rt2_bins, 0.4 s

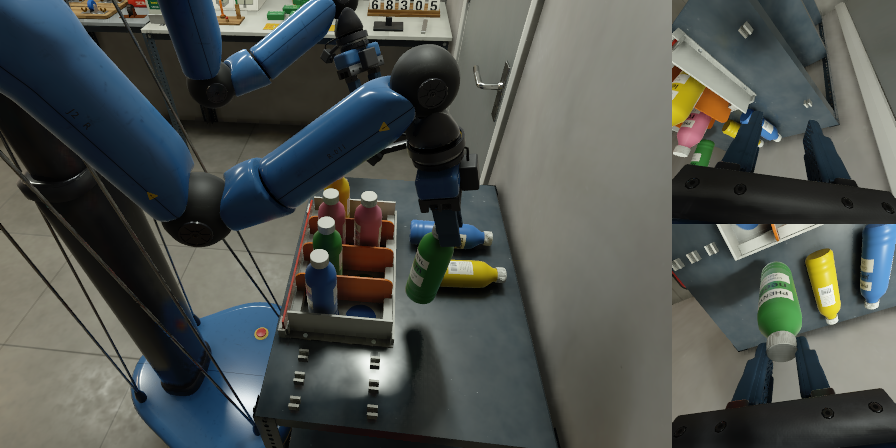R 550 -125 1095, 29 -5 -96, 15 99 -1, 28. L 416 299 1053, 35 -35 -87, 71 71 0, 46. Base. Camera 442 -555 1517, -9 71 -70, 99 12 -2

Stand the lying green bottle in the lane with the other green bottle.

0 67 159 141 125 110 137 206 128 128 128 128 128 128 131 128 128 128
